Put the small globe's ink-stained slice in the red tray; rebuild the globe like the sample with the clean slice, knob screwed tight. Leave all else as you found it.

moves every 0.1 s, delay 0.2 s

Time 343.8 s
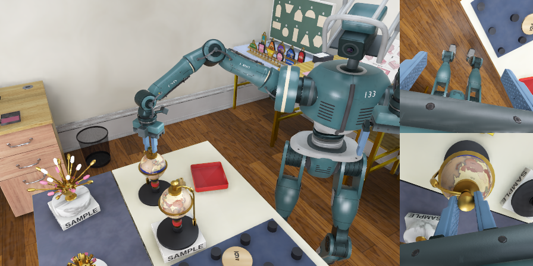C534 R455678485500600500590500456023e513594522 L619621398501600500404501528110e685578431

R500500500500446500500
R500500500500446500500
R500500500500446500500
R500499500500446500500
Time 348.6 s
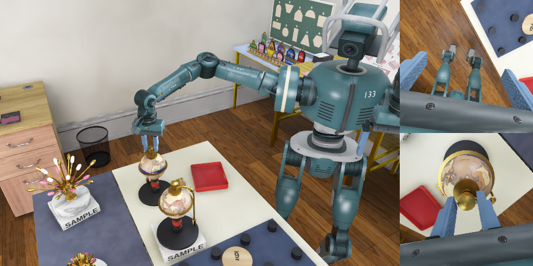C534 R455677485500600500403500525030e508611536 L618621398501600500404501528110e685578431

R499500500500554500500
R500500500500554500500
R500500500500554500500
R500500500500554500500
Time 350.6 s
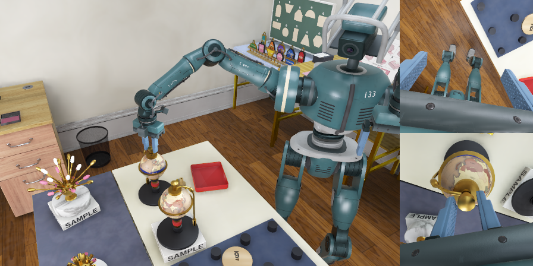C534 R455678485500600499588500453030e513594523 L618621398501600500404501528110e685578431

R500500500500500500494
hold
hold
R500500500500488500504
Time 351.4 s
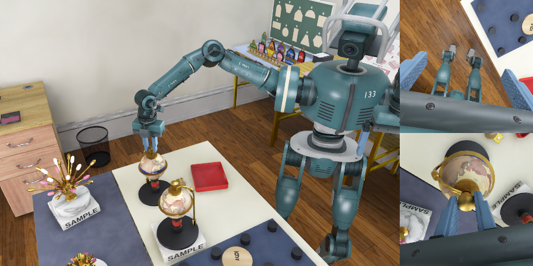C534 R455678485500600499599500486023e512596524 L618621398501600500404501528110e685578431

R500500500500446500500
R500500500500446500500
R500500500500446500500
R500500500501446500500
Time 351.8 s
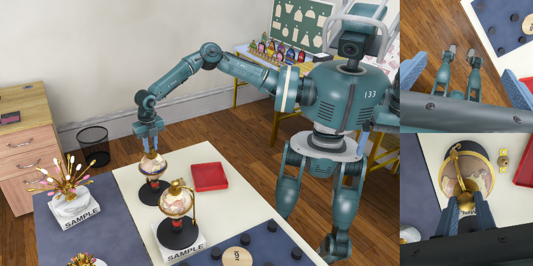C534 R455678485500600499578500563023e511600529 L618621398501600500404501528110e685578431

R500499500501446500500
R500499500500447500500
R500499500500446500500
R500499500500445500500
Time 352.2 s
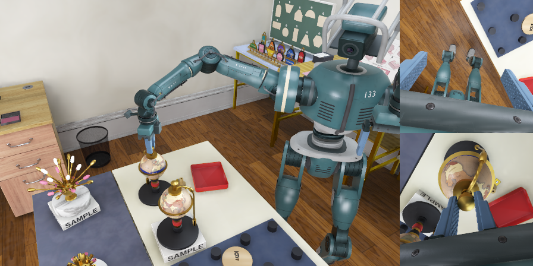C534 R455678485500600499507501600023e510604533 L618621398501600500404501528110e685578431

R500499500500446500500
R500499500500446500500
R500499500500446500500
R500499500500446500500
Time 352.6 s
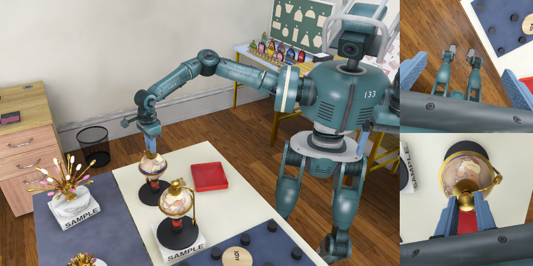C534 R455678485500600499432501573023e509608535 L618621398501600500404501528110e685578431

R500499500500446500500
R500499500500446500500
R500499500500446500500
R500499500500446500500
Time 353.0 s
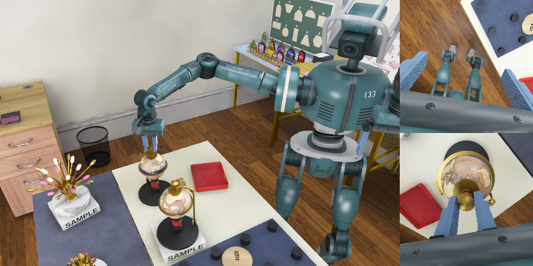C534 R455678485500600499400500500023e508612537 L618621398501600500404501528110e685578431

R500498500500446500500
R501500500500446500500
R501500500500446500500
R500500500500446500500
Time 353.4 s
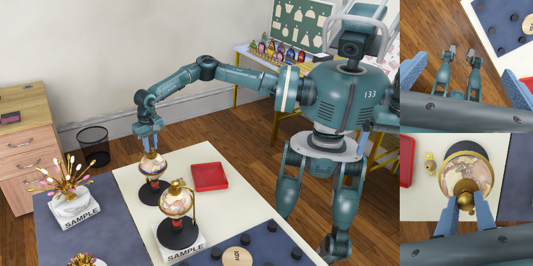C534 R454677485500600499432500427023e508615537 L619621398501600500404501528110e685578431

R500500500500446500500
R500500500500446500500
R500499500500446500500
R500499500500458500500
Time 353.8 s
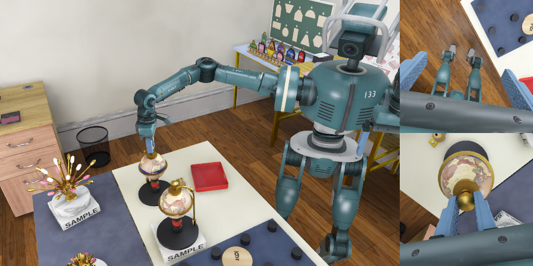C534 R454677485500600499508499400023e507617538 L618621398501600500404501528110e685578431

R501500500500480500500
R501500500
hold
hold
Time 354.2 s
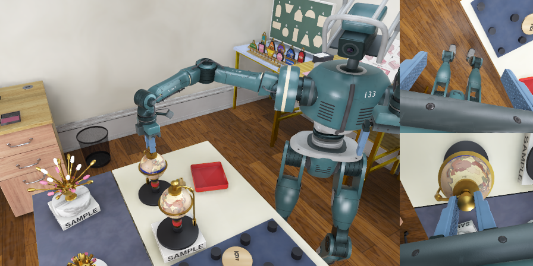C534 R455677485500600499554499416023e507618538 L618621398501600500404501528110e685578431

R500494500
R501488501
R504484509500505500500
R507486518500512500500
R510500529500518500500
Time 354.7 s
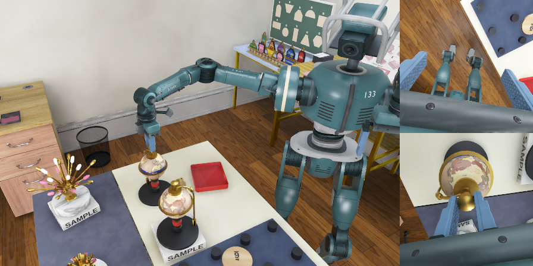C534 R455675485501600499553499415023e508617538 L618621398501600500404501528110e685578431

R513515536500523500500
R515522541500525500500
R516524542501526500500
R516526541501526500500
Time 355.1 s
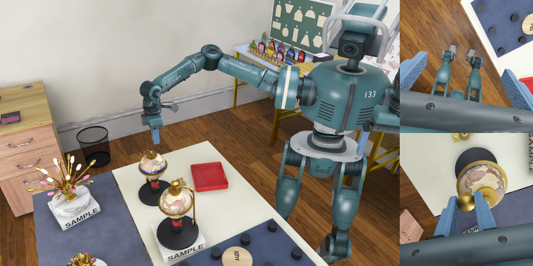C534 R459675496500600499530499405023e513605547 L619621398501600500404501528110e685578431

R515527538500524499500
R513530534500520499500e507490504
R510533528501517500500e502494498
R508535521501513500500e497503497
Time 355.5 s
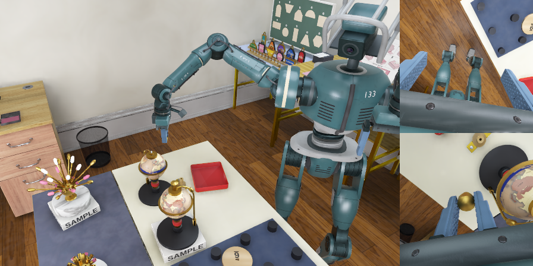C534 R465685512500600499496499400023e520598554 L619621398501600500404501528110e685578431

R506536515500509500500
R503536509500505500500
R502534505500503500500
R501534503
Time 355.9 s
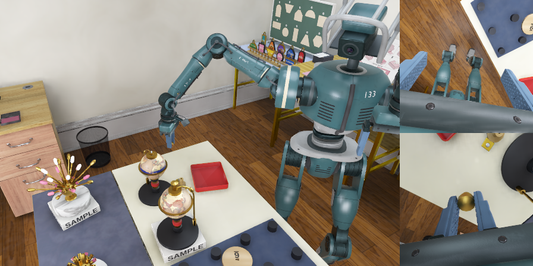C534 R470702524501600499471499404023e519599553 L619621398501600500404501528110e685578431

R500533501
R500533500
R500532500
R500530500
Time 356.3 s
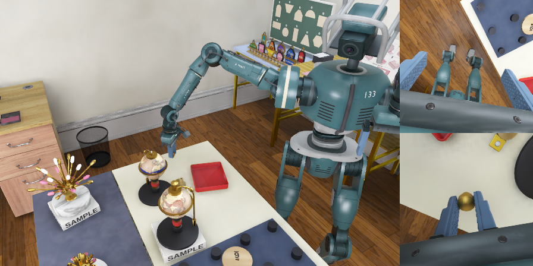C534 R470717525501600499468499405023e514607551 L618621398501600500404501528110e685578431

R500526500
R500519500
R500511500
hold
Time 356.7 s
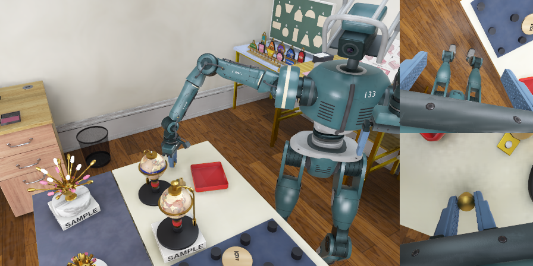C534 R470731525501600499468499405023e510616547 L618621398501600500404501528110e685578431

hold
hold
R500501500500500500510
R500499500
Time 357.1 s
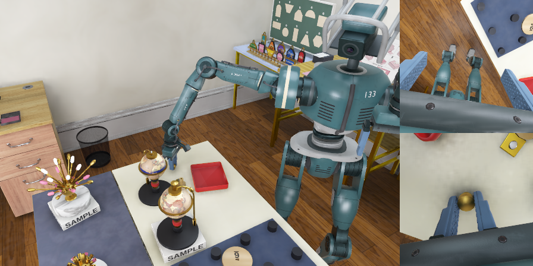C534 R470733525500600499468499405023e510618546 L619621398501600500404501528110e685578431

R500493500
R500485500
R500473500
R499462499
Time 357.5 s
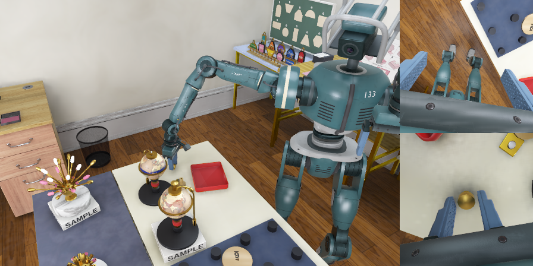C534 R470732525501600499468499405033e510617547 L618621398501600500404501528110e685578431

R497457496500502500500
R495456493500504500500
R491455489500507500500
R487456485500509500500
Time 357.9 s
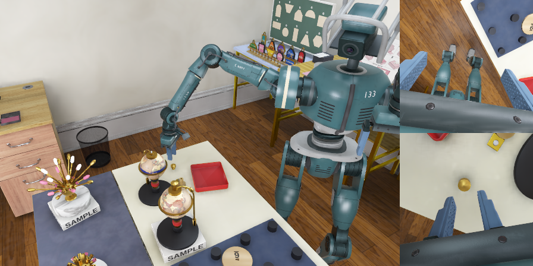C534 R469717524500600499467499406033e514607550 L619621398501600500404501528110e685578431

R482457479500512500500
R479460475500515499500
R476463472500517499500
R474465469500518500500
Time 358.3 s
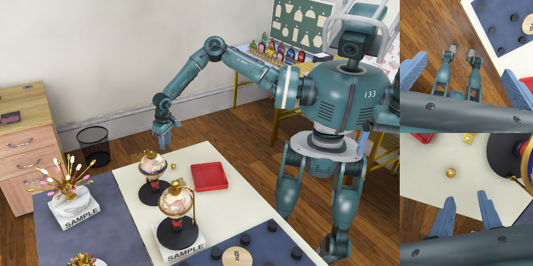C534 R463695516500600500452499412033e517600550 L619621398501600500404501528110e685578431

R473467468500518501500
R474470469500518500500
R479487474500515500500
R485506481499510500500
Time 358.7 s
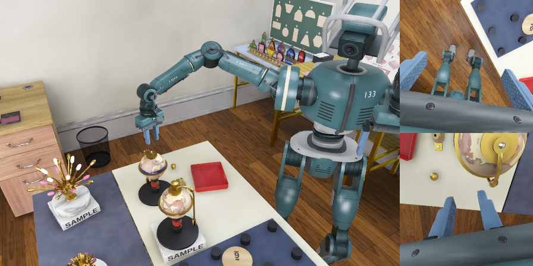C534 R451679503500600500430500429033e513603543 L619621398501600500404501528110e685578431

R491516490499505501500
R496516497500502501500
R499509499
hold
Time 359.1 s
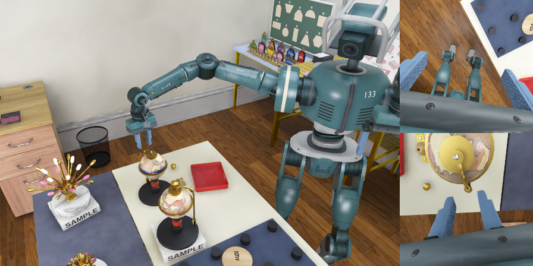C534 R446682497501600500421500439033e508612536 L618621398501600500404501528110e685578431

hold
hold
R500503500500499500494
R500507499500498500500
R499511499500497500494
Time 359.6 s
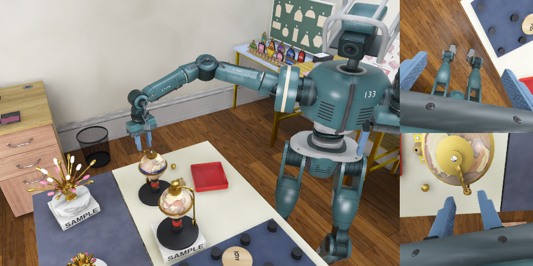C534 R446683496500600500421500439033e508614536 L619621398501600500404501528110e685578431

R498514499500497500495
R499512499
R500508500
R500504500
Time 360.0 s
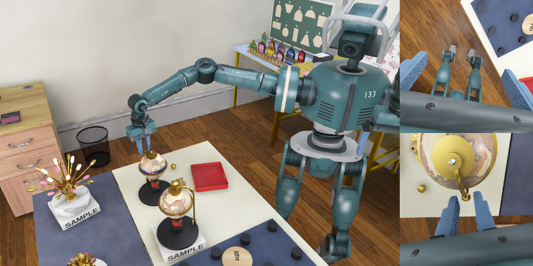C534 R445688496500600500423500436022e507617536 L618621398501600500404501528110e685578431

hold
hold
R500500500500500500494
hold
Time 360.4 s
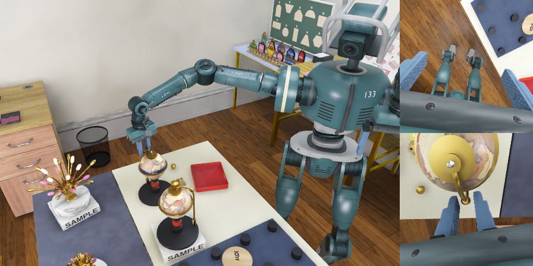C534 R445690496500600500423500436022e507618536 L618621398501600500404501528110e685578431

R500500500500500500494
hold
R500500500500500500496
hold
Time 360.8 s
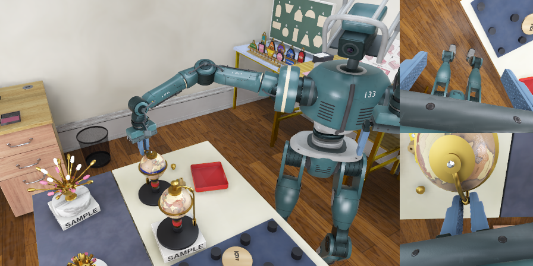C534 R445690496500600500423500436012e507618536 L619621398501600500404501528110e685578431

R500499500500500500497
R500497500500500500497
R500495500500500500497
R500493500500500500497
R500492500500500500497
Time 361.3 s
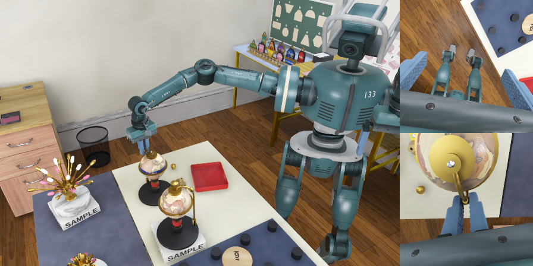C534 R445689496500600500423500436010e507618536 L618621398501600500404501528110e685578431

R500493500500500500497
R500496500500501500497
R500498500500504500497
R500499499500508500497
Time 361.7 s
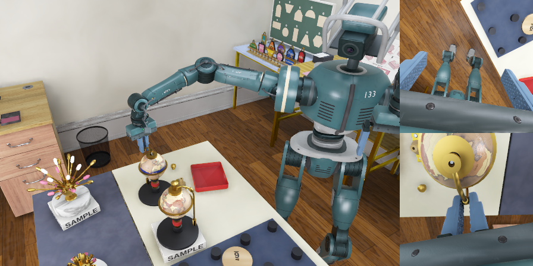C534 R445686496500600500423500436010e507616536 L619621398501600500404501528110e685578431

R499500499500513500497
R499500500500517500497
R499500500500519500497
R499500500500519500497
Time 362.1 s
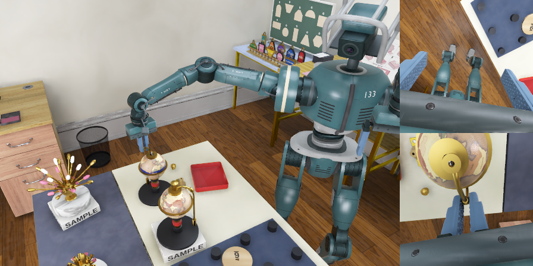C534 R445686496500600500416500446010e507616535 L619621398501600500404501528110e685578431

R499500499500519500500
R499501499500519500497
R499502500500519501497
R499503500500518501500
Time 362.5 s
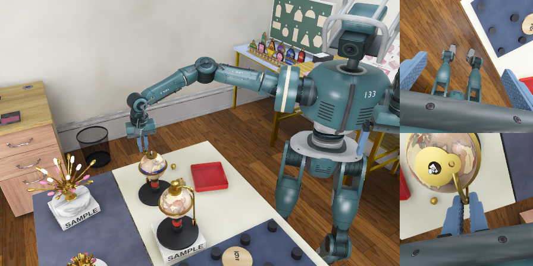C534 R445686496501600500404501472010e507616534 L618621398501600500404501528110e685578431

R499503500499518500500
R498503500500519500500
R498503499500519500500
R499503499500519500500
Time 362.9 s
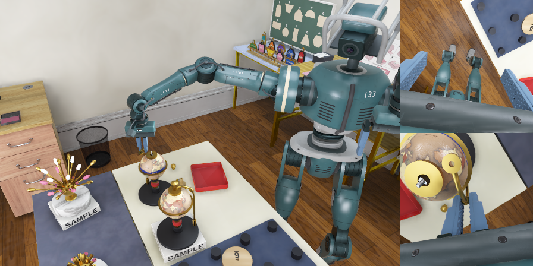C534 R444687496500600499400500501010e507616534 L619621398501600500404501528110e685578431

R498504499501518500500
R498504499502518500500
R498503499502519499500
R497502498501519499500
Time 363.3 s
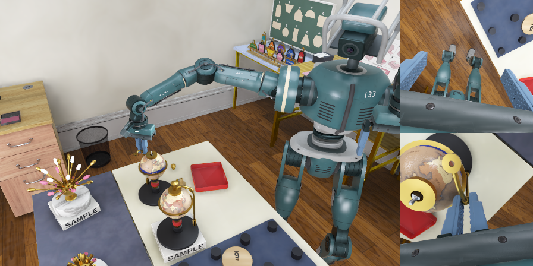C534 R443689495501600500404500529010e506616532 L619621398501600500404501528110e685578431

R497502498502519499497
R496501499502519499500
R497501499501518499500
R497500500501518500500
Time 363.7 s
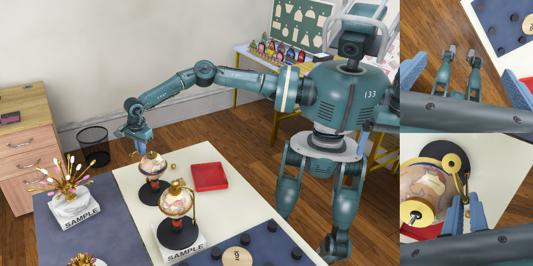C534 R442690495503600503417501556010e506616526 L618621398501600500404501528110e685578431

R497500500501518500500
R497500501501518499500
R497500501501515499500
R498500501500510500500
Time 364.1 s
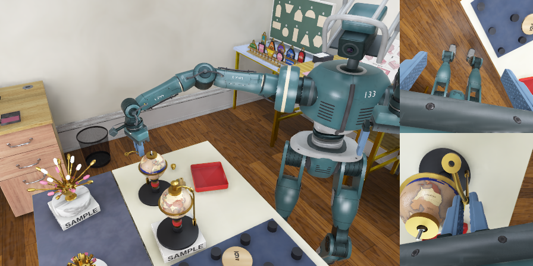C534 R441690495505600503436500577010e505617521 L619621398501600500404501528110e685578431

R499500501500505500500
R500500501500502500500
hold
hold
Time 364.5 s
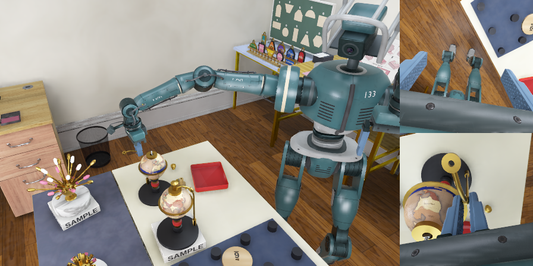C534 R440690495507600503450501587010e505618519 L619621398501600500404501528110e685578431

R500500500500500500510
hold
hold
hold
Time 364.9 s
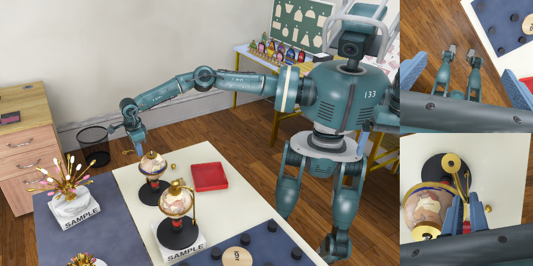C534 R440690495507600503450501587015e505618519 L619621398501600500404501528110e685578431

R500499500
R500493500
R500486500500500500540
R500476500500500500540
R502469499500501500540
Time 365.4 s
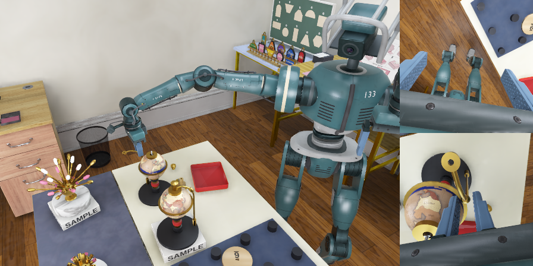C534 R440689495507600503450501587020e505618519 L618621398501600500404501528110e685578431

R507471495500506501540
R513477490500513502540
R520487485500520503540
R527499480499527504540e509476519
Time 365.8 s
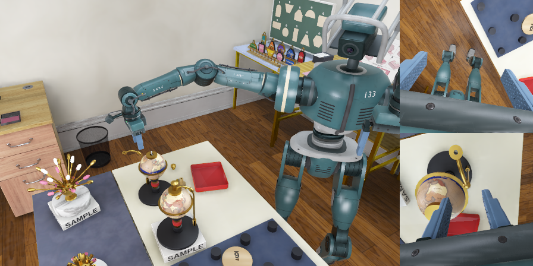C534 R441677494506600502454501589050e506612522 L618621398501600500404501528110e685578431

R527505481498526504540
R520504487498519502533
R511503493499511501500
hold
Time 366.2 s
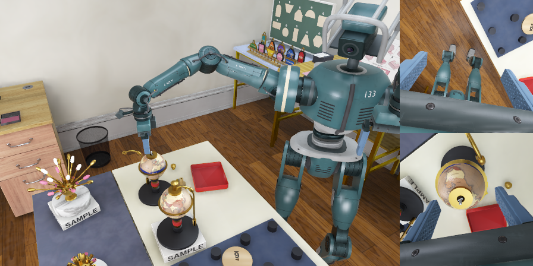C534 R452675487501600500487500599086e510602530 L619620398501600500404501528110e685578431

hold
hold
R500501500
R500506499500500499500
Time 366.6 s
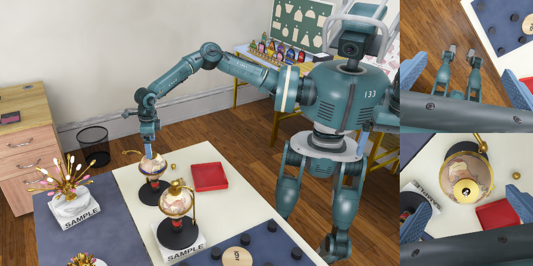C534 R455676485500600499497501600110e511600531 L618621398501600500404501528110e685578431

R500514500
R500524500
R500532500
R500533501
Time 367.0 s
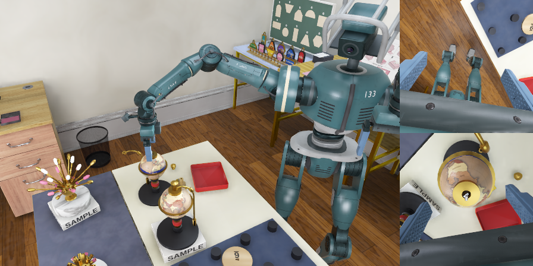C534 R454680485501600499497501600110e510602530 L619621398501600500404501528110e685578431

R500527500
R500519500
R500512500
R500506500
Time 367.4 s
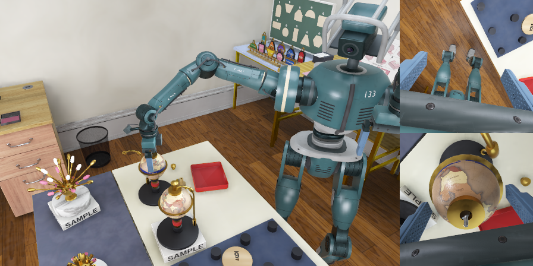C534 R455693485501600500497501600110e508608529 L618621398501600500404501528110e685578431

hold
hold
R500500500500500500493
hold
hold
